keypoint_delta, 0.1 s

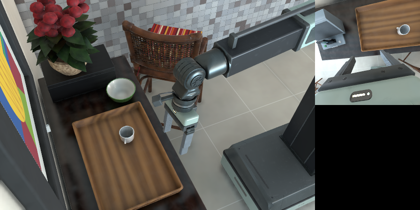R 56 852 555, -11 98 -15, -48 9 87, 90. Camera 2020, 0 78 63, 100 0 0

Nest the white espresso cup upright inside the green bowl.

R469499538492497495486496491
